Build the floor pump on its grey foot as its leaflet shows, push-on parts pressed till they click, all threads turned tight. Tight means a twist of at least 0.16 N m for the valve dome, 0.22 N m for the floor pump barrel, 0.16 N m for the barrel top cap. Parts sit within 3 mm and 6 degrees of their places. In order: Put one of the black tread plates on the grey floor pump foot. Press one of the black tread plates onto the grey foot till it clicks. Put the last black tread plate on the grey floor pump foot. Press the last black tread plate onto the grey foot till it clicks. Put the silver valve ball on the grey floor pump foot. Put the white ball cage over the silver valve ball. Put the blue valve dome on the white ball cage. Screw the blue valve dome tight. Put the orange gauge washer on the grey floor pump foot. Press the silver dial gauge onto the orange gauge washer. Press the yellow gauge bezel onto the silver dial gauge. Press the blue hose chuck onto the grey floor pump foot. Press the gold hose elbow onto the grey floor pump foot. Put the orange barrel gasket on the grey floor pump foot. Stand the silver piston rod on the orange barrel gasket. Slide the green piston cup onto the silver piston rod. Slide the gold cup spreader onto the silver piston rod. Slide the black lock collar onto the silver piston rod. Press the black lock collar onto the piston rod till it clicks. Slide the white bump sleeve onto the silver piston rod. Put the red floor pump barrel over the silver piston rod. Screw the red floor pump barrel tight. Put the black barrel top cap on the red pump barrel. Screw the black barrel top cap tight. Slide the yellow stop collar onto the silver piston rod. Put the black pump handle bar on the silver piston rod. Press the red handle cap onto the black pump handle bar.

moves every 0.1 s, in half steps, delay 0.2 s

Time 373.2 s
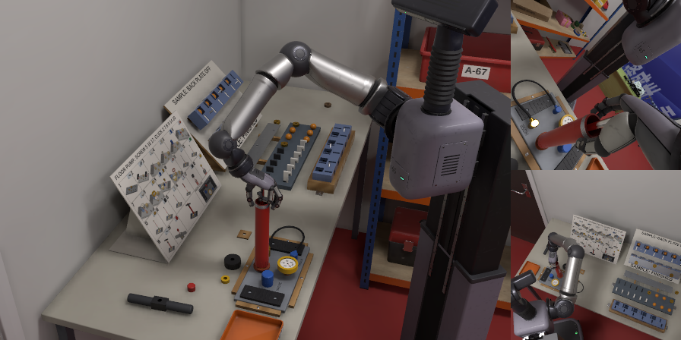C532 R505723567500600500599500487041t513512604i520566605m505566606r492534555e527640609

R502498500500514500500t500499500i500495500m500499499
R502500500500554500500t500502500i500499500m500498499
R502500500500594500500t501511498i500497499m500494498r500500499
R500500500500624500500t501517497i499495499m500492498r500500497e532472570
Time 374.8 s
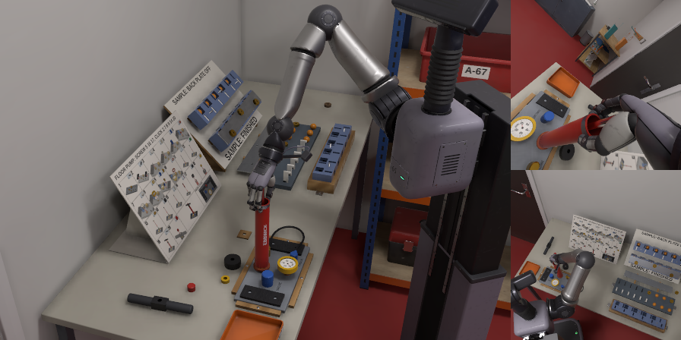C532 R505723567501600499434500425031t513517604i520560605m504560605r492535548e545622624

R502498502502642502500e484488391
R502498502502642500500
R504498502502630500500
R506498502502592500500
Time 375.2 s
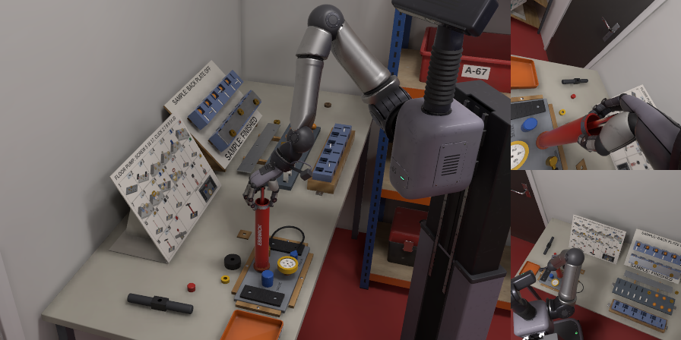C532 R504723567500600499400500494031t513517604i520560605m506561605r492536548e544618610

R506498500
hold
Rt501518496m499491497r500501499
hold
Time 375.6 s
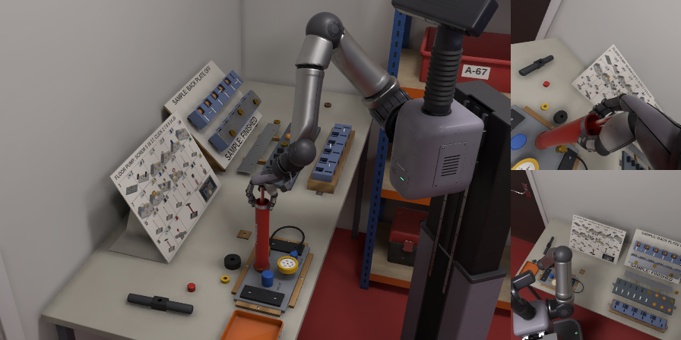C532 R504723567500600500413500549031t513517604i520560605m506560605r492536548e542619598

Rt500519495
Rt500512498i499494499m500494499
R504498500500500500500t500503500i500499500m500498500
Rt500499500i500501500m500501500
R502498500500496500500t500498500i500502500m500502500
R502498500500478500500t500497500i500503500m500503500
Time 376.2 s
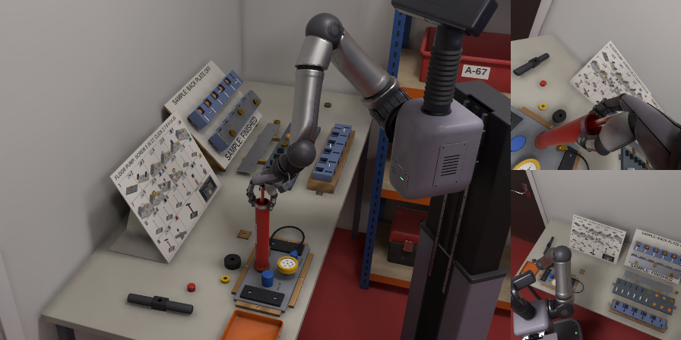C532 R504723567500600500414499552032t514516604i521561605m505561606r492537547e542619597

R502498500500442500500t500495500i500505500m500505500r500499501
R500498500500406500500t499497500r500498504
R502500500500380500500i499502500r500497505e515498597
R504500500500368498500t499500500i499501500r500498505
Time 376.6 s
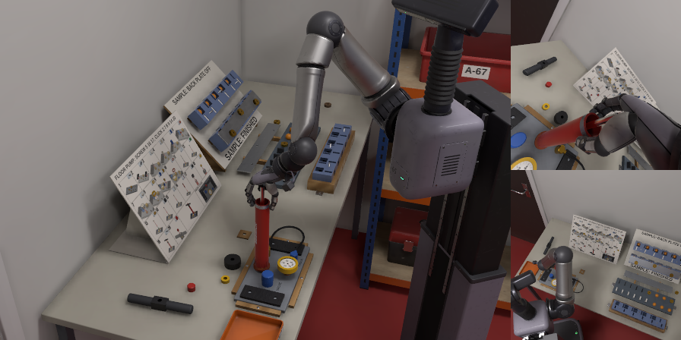C532 R504723567500600500409499542039t514513604i521565605m505565606r492536547e542618599

R506500498500364500500r500500505
R506500498500364500500
R504500498500364500500r500500502
R504498500500364500500
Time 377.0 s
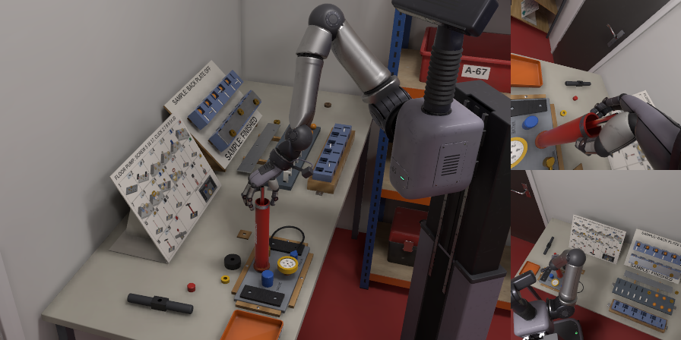C532 R504723567500600500406500467043t513511604i520567605m505567606r492534554e545619614

R504500502500364500500
R504500502500364500500e476536527
R502500502502364500500
R502498502500376500500t499505500i500495500m500494499
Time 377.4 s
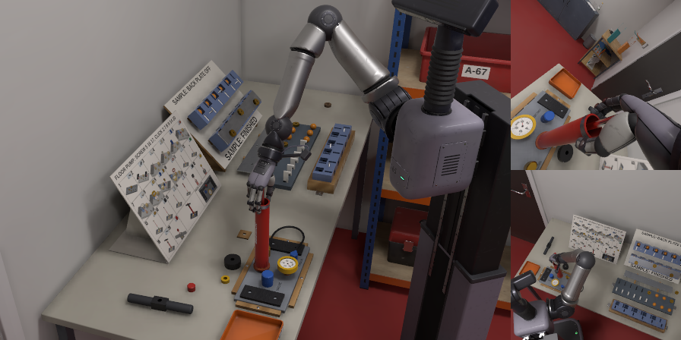C532 R504723567500600500454500411043t513511604i520567605m505567606r492534555e545623625

R502498500500412500500
R504498502500450498500t500505500i500495500m500494500
R504498500t500504500i500495500m500495500
R504498500500508500500t500504500i500499500m500501500
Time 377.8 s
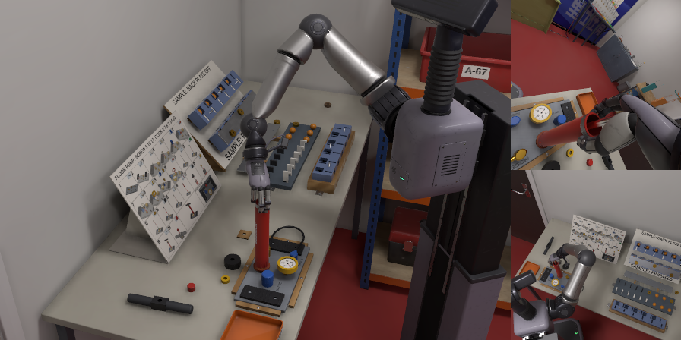C532 R504723567499600500514500401035t512515604i520563606m505563605r492534555e540628625

R504500500500554500500t500504499i500497499m500497499
R504500500500596500500t501512498i499493499m500494498r500500498
R502498498500624500500t502519496i499489498m500489497
R502498498500638500500t503519495r500500497
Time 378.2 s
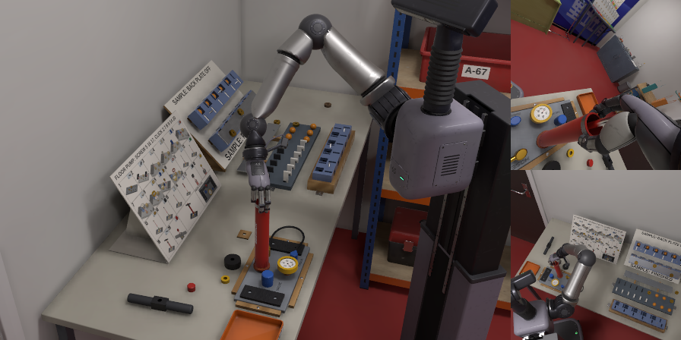C532 R504723567500600500504500400033t512517604i520563605m505563605r492534555e540629626

R502498500500642500500t504520495i499489498m499488497
R502498500500644500500t504521495m499489497r500500498e510468459
R502498502500644500500r500500498
R504500502502644500500m500491497r500500498
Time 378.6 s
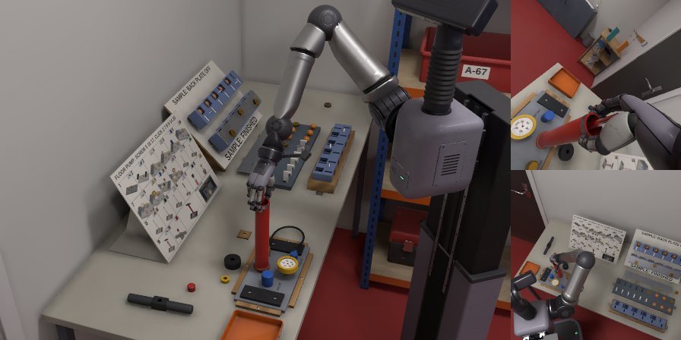C532 R504723567500600500436500423031t511517604i520561605m505560605r492534552e545623625

R504500502502644500500e484482395
R504500500502644502500t503522494r500500498
R504500500502644502500
R504500500502644502500
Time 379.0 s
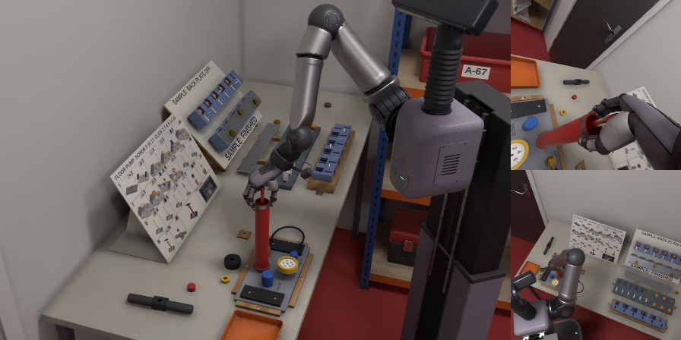C532 R504723567501600499400501491031t512517605i520560606m505560605r492534550e544619613

R504498500502644500500r500501499
R502498498502644500500
R502500498500644500500
R504500498500644500500
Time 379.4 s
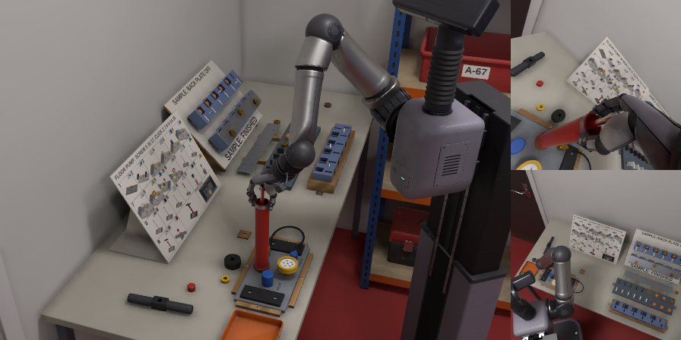C532 R504723567499600500423500564031t512516605i520560606m505560605r492534548e541619596

R504500498500644500500r500501499
R502498498500632498500
R502498498500592498500
hold
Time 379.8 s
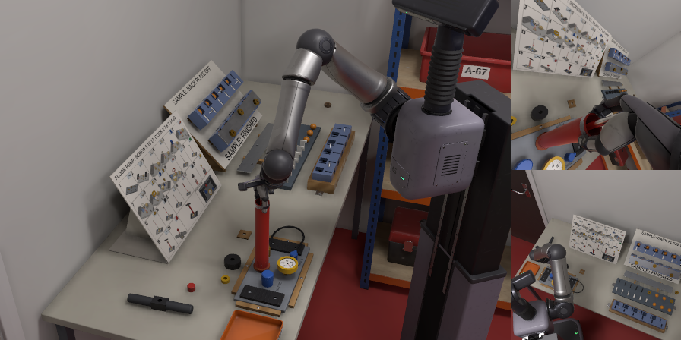C532 R504723567499600500491500600031t512516605i520560606m505560605r492535547e536626589

hold
R502498500500508500500
hold
hold
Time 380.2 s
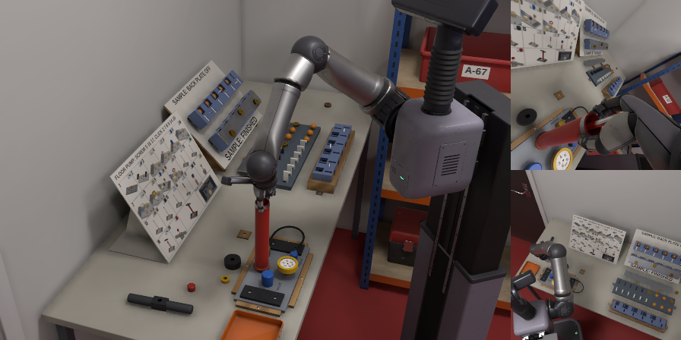C532 R504723567500600500521500598031t512517605i520560606m505560605r492536547e533630588

Rt503514497i499494498m500494498
Rt501503500i500499500m500499500
R502498500500498500500t500499500i500501500m500501500
R502498500500486500500t500498500i500502500m500502500
R502498500500450500500t500497500i500503500m500504500
R502498498500410500500t500496500i500506500m500505500r500500501
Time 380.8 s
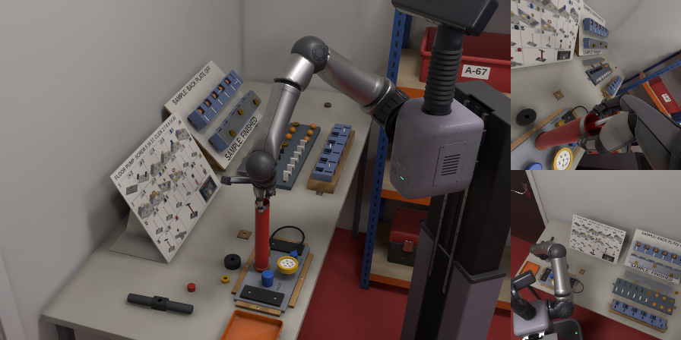C532 R504723567500600500522500598033t512515605i520561606m505561606r492536547e532630588

R502498498500380500500m500505500r500499504e533458512
R502498498500366500500t500499500r500498505
R504498498500360500500i500501500r500498505
R504498498500358500500t501501500r500499504
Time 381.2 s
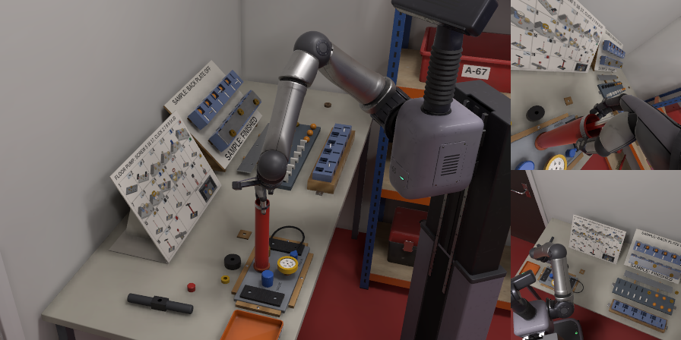C532 R504723568500600500492500600041t512511605i520566606m505565606r492536548e535627589

R504498498500358500500r500500503
R504500498500358500500
R506500496500358500500
R506500496500358500500r500500501
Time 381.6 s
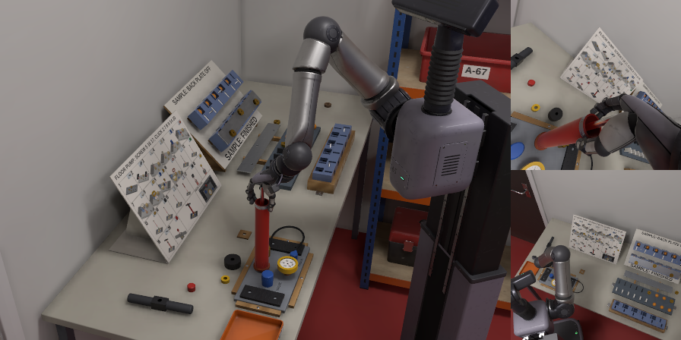C532 R504723568500600500419500559043t512511605i520567606m505567606r492533554e541620596

R506498496500358500500
R504498498500360500500
R504498500500360502500
R504500500500358502500
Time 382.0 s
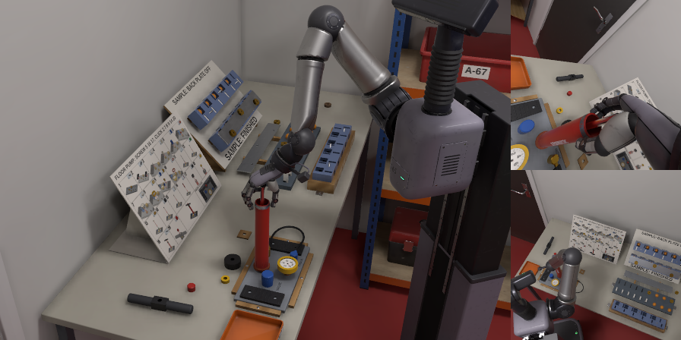C532 R504723567500600500401500485043t513511605i520567606m505567606r492534555e544618611

R504500500502358502500
R502500502502358500500e478538535
R502500502502358500500
R502500502500366500500t500504500i500495500m500495500
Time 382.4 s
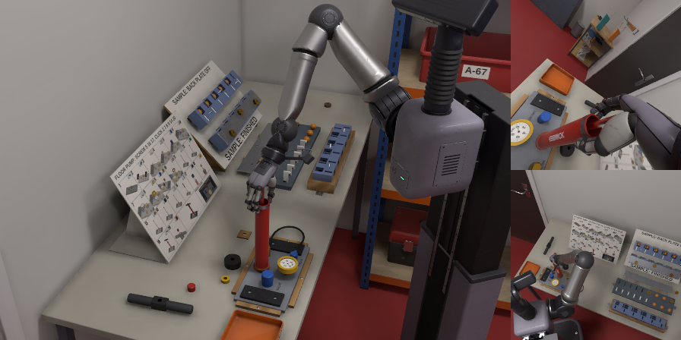C532 R504723567500600499440499420043t513511605i520567606m505567606r492534556e545622625

R502500504500400500500t500505500
R502498504500440498500t500505500i500495500m500495500
R502498502500476498500t500505500i500494500m500494500
R504498498500502498500t500505500i500499500m500499500
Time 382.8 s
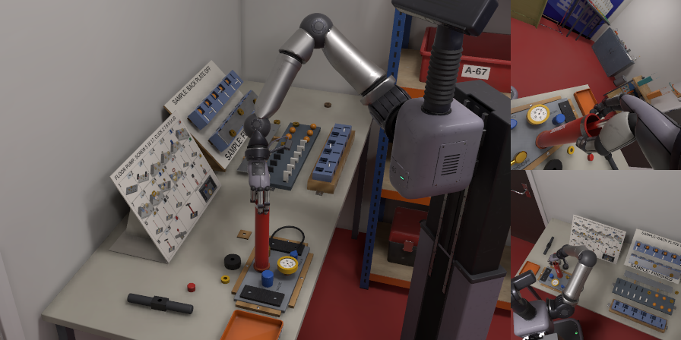C532 R504723567499600500502500400039t513513605i520565606m505565606r492534556e540629627

R504498498500544500500t500503499i500497499m500498499e518480501
R504498498500588500500t501511498i499494499m500495498r500500498
R504498498500620500500t502518496i499490498m500490497
R502498500500636500500t503521495i499489498m500489497r500500497
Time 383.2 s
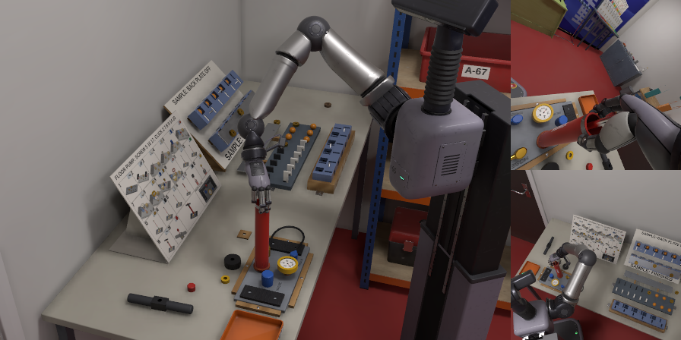C532 R504723567500600500513500401034t512516605i520563606m505563606r492534556e539630627

R502498500500640500500t503522494m500489497
R502498500500644500500i498490498r500500498e514466457
R502498502502644500500r500500498
R502498502502644500500r500500498e491474413
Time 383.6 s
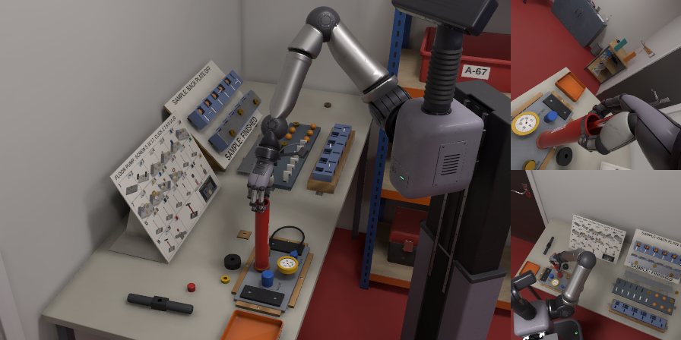C532 R504723567500600500447500415031t512517605i521560605m505561605r492534553e545623625

R502498502502644502500
R502498502502644502500r500500498
R502498502502642502500
R502498500502642500500
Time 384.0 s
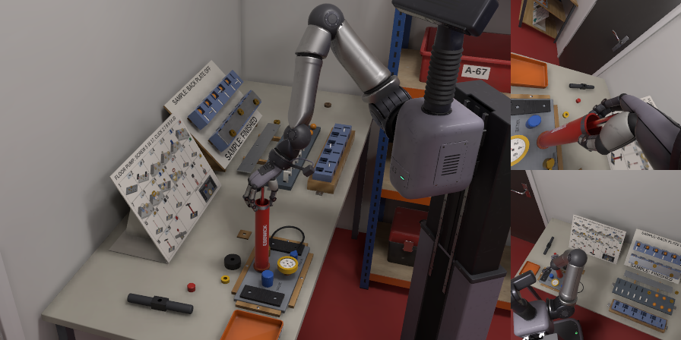C532 R504723567501600499405500468031t512517605i520560606m506561605r492534551e544619613

R504498500502642500500r500501498
R504498500502644500500
R504500500500644500500
R504500500500644500500
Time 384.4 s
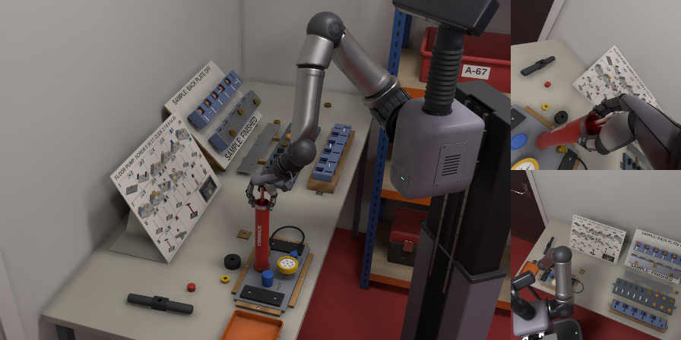C532 R504723567500600500415500553031t513516605i520560606m506560605r492534549e541619596

R504498500500642500500m499491497r500501500
R504498500500636498500
R502498498500598498500
R502498500500556498500
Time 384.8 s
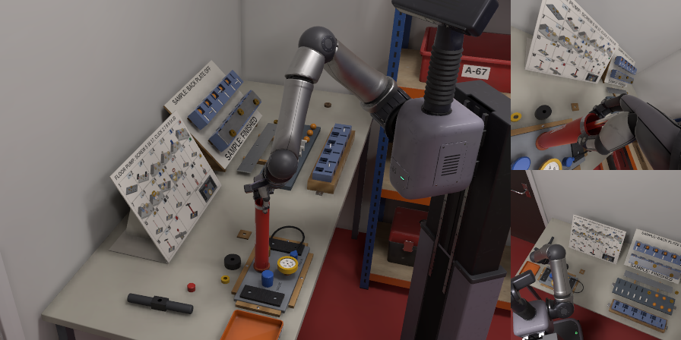C532 R504723567499600500469500595031t513516605i520560606m505560605r492535547e536625588

R504498500500524500500
hold
hold
hold
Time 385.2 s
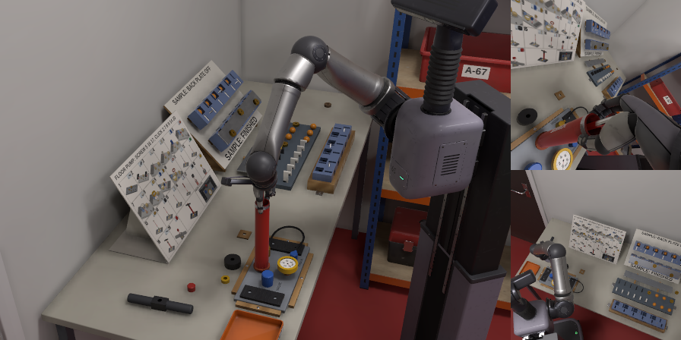C532 R504723567500600500521500598031t513517605i520560606m505560605r492536547e533630588

Rt502517496i499493498m500493498
Rt501506499i500498499m500498499
R502498500500496500500t500499500i500501500m500501500
R502498500500484500500t500498500i500502500m500502500
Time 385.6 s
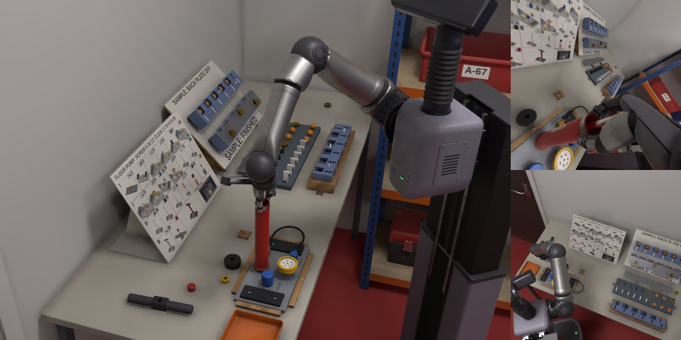C532 R504723567500600500523500597031t513517605i520560606m505560605r492536547e533630588

R502498500500448500500t500497500i500503500m500503500
R502498500500410500500t500497500i500504500m500504500
R502498500500380500500t499496500i500505500m500505500r500499504
R502498498500366500500t499498500e537454524
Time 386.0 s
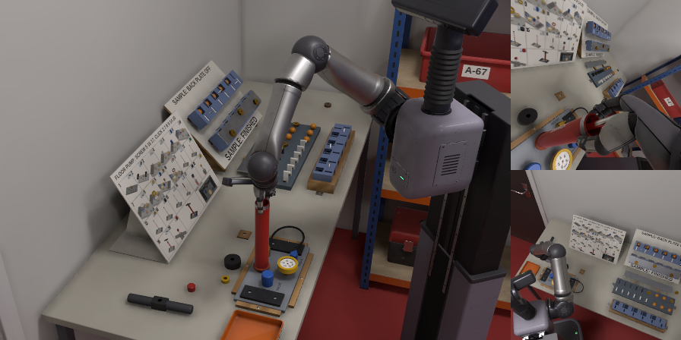C532 R504723567500600500514500599036t513513605i520563605m505563605r492536547e533629588

R502498496500360500500m501502500r500499505
R504498496500358500500t500501500r500499504
R504498498500358500500r500499504
R504498498500358500500
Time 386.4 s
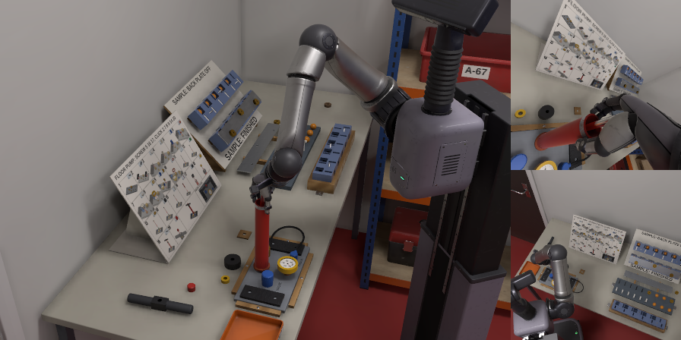C532 R504723568500600500456500590044t513510605i520567605m505567605r492534551e538623591

R506498498500358498500r500500501
R506498496500358498500
R506500496500358500500
R504500498500358502500
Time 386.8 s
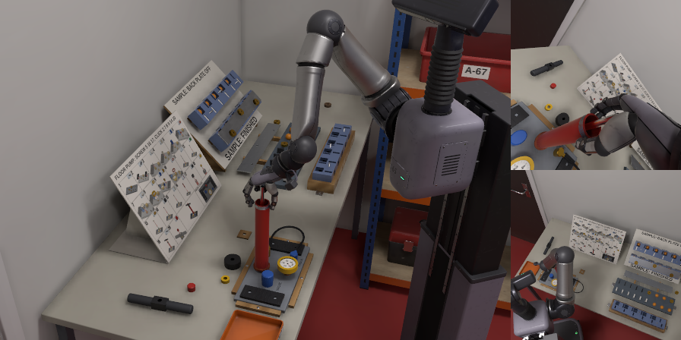C532 R504723568500600500403500524043t513511605i520567605m506567605r492533555e543618602

R504500500500360502500
R502500500500360502500
R504498500502358500500
R502500502502358500500e480540539
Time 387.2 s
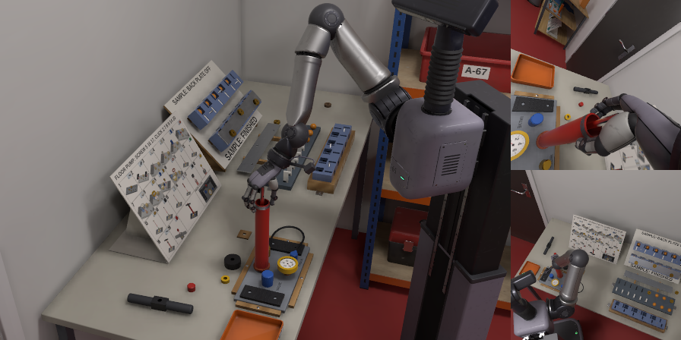C532 R504723567500600500410500457043t513511605i520567605m506567605r492533555e545620619

R502500502502358500500
R502500504500366500500t500504500i500496500m500495500
R502498504500400500500t500505500i500495500
R502498502500440498500t500505500i500495500m500495500
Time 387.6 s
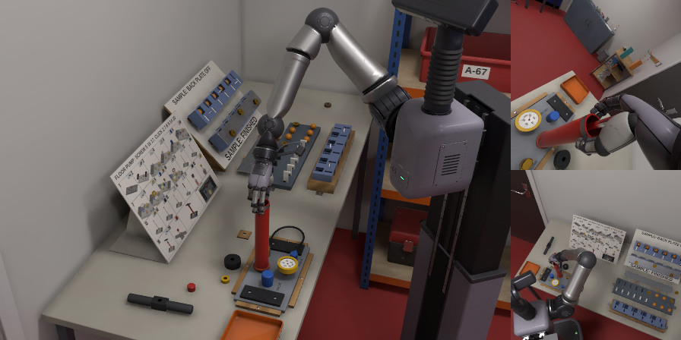C532 R504723567499600500475500403043t513511605i520567605m506567605r492533555e543626626

R502498500500476498500t500505500i500495500m500494500
R504498498500502500500t500505500i500499500m500499500
R504500500500544500500t500505499i500497500m500497499
R504500500500588500500t501515496i499493498m500493497r500501498
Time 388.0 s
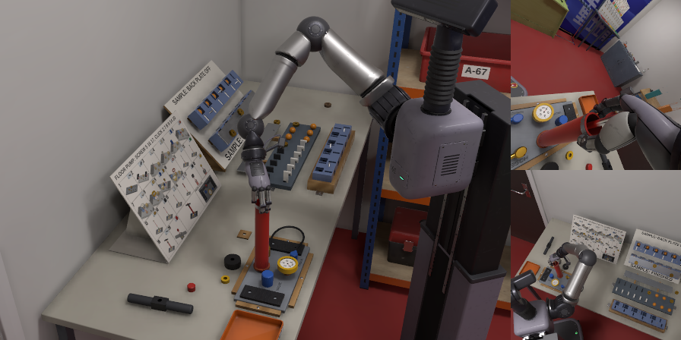C532 R504723567500600500518500402035t513516605i520563606m505563606r492533555e539631626

R502498498500620500500t502523493i498488497m499487495r500500497
R502498498500636500500t503525492i498487497m499487495
R502498500500640500500t504526492m499487496r500500498
R502498500500642502500m500487496r500500498e515462451
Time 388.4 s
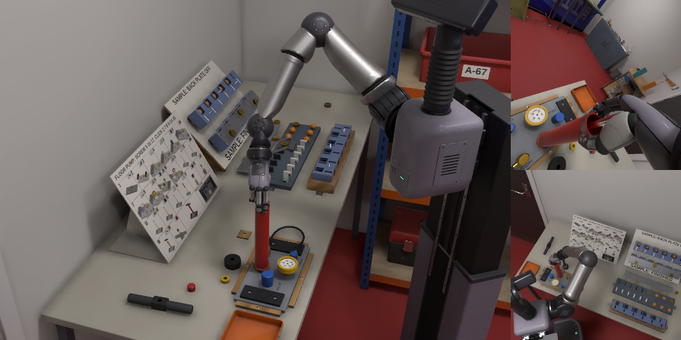C532 R504724567500600500482500402031t512518604i520561605m505562605r492534553e542627627

R500498500500644502500i499488497r500500498
R502498502502644502500r500500498e493474411
R502498502502644500500
R502498502502644500500m500488496r500500498
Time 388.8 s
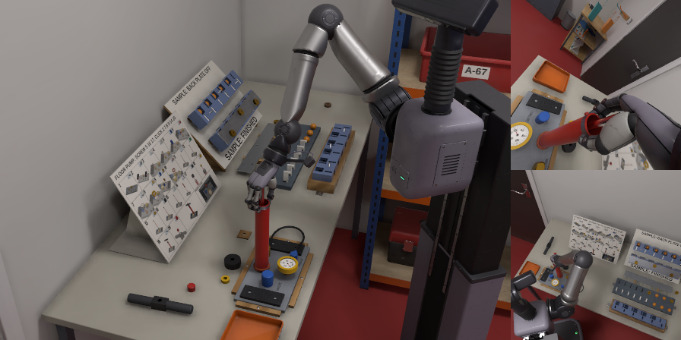C532 R504724567500600499419500442030t512518604i520560605m505561605r492534551e545620620

R502498500502642500500e486496385
R502498500502642502500
R502498500502642502500r500501499
R502498500502644500500
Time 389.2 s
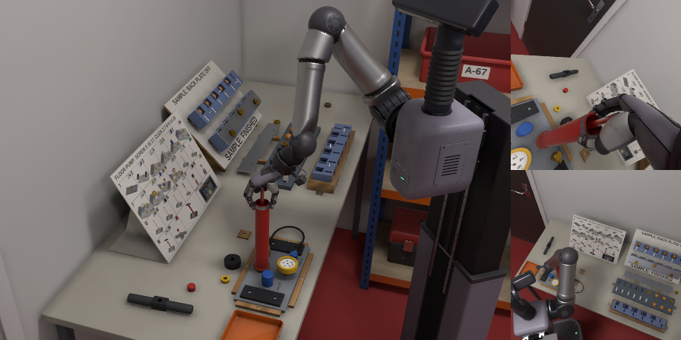C532 R504724567500600499400500507030t513517605i521560605m505560605r492534549e543618603

R502498500500644500500
R504498500500644500500
R502498500500642500500r500501499
R502498500500636500500
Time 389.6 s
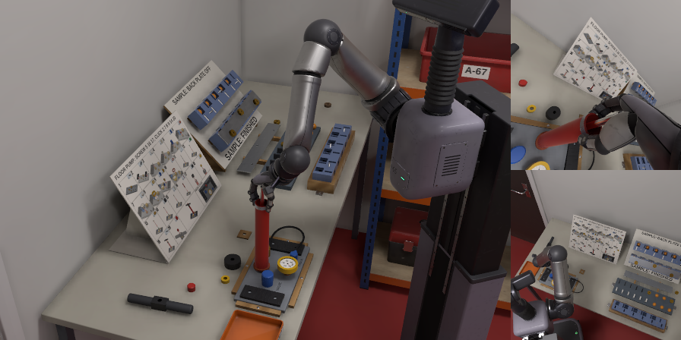C532 R504724567499600500443500582030t513517605i521560605m505560605r492535548e539622591

R502498500500600500500
hold
hold
R504498500
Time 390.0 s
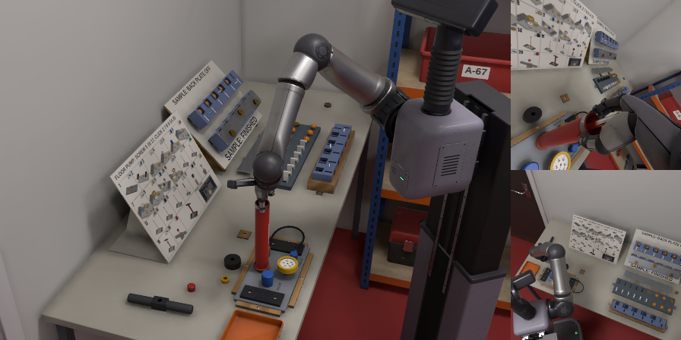C532 R504724567499600500512500599030t512517605i521560605m505560605r492536547e534629587

Rt507526491
hold
R502498500500504500500
R502498500500520500500
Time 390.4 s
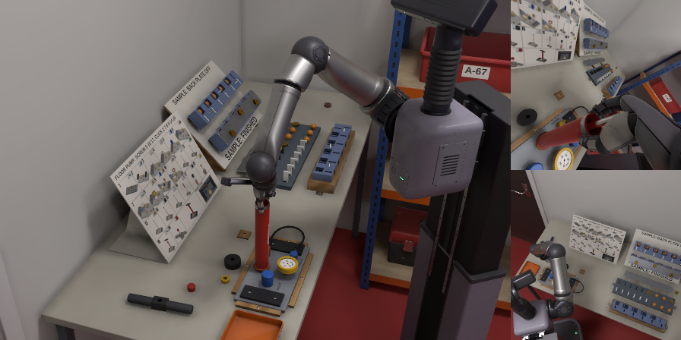C532 R504724567500600500522500598030t511517604i521560605m506561605r492536547e533630587

R502498500498536500500
R502498500498534500500
hold
Rt508526492i497488497
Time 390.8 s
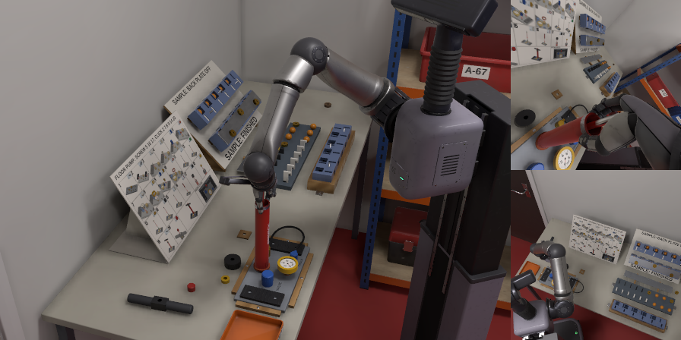C532 R504724567500600501527499596030t511517604i521560605m506561605r492536547e532631587

hold
Rt510527492
hold
R502498500500502500500
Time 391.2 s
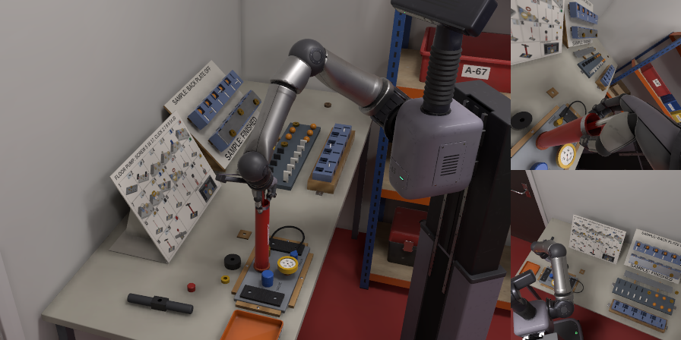C532 R504724567500600500538500592030t510518604i521560605m506561605r492536547e532632588

R502498500500512500500
R502498500500522500500
R502498500500522502500t511527491
hold
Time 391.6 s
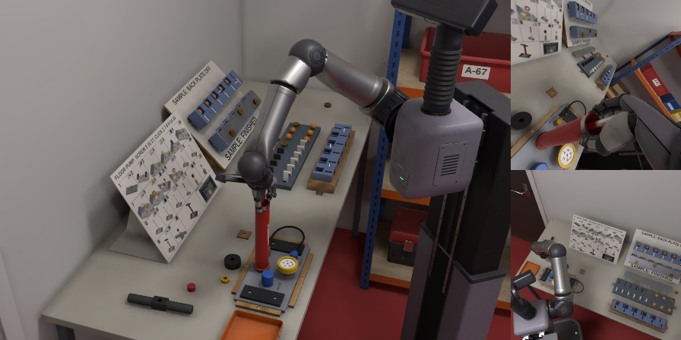C532 R504724567500600501540499592030t510517604i521560605m506561605r492536547e531632588

hold
hold
R502498500498502500500
hold
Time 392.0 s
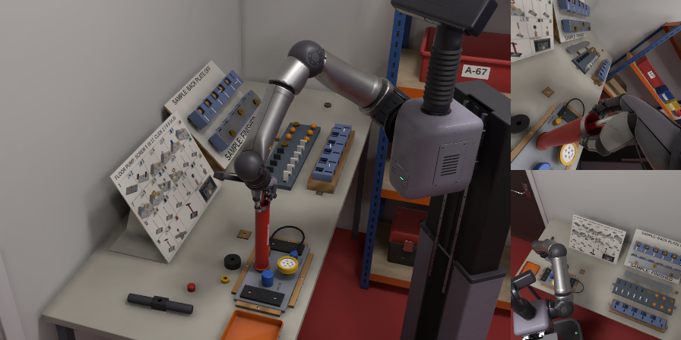C532 R504724567500600501547499588030t510517604i521560605m506561605r492536547e531633588

Rt513527491
Rt510521495i498491498m499491498
Rt503507499i499497499m500497499
Rt499499500i500501500m500501500
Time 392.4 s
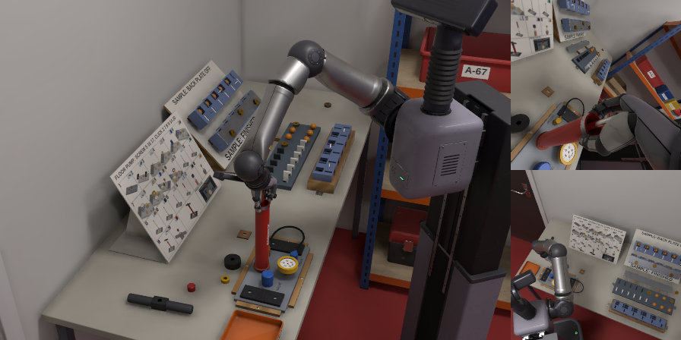C532 R504724567500600500548500588030t511517604i521560605m506561605r492536547e531633588

R502498500t499498500i500502500m500502500
Rt500497500i500503500m500503500
Rt501497500i500504500m500504500
Rt502491500i499509500m500508500r500499504
Rt502494500i499507500
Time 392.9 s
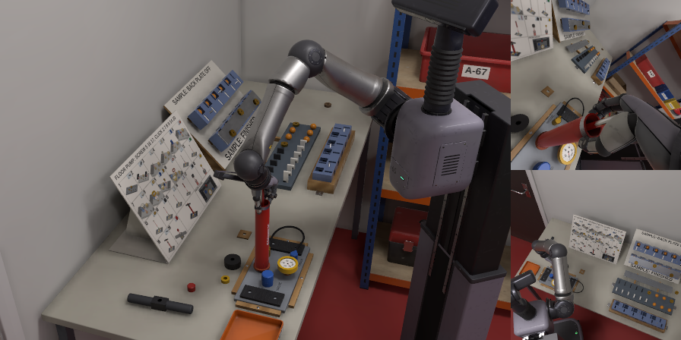C532 R505724567500600500548500588035t510514604i521562605m506562605r492536547e531633589

Rr500499505
Rt501500500r500499505
R502494498
R502472498e512482501
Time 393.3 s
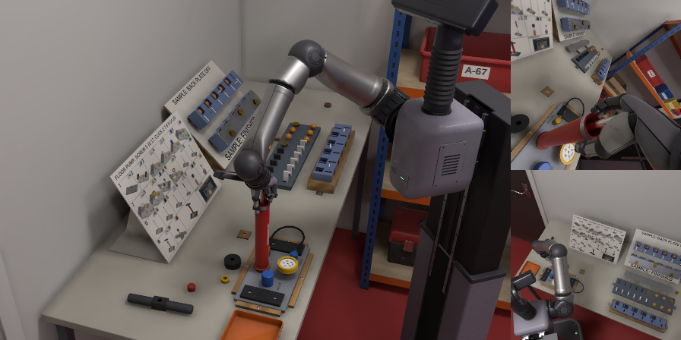C532 R504724567500600500548500588049t511508604i521570605m506570605r492535550e531633589

R502442498r500500501
R502412500
R504396500t501496500i499504500m499504500
R502404508500494500500t501495500i499505500m499505500
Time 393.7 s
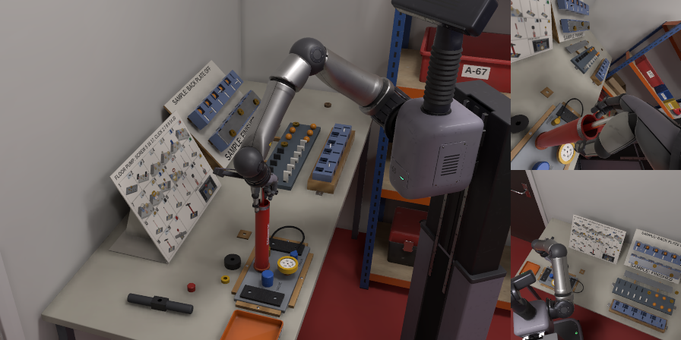C532 R504720567500600500548500588050t512508604i520570605m506571605r492534555e532630589

R499422516500486500500m500504500
R495446526502474500500t500498500i500502500
R492462532502462500500
R492472538502454500500
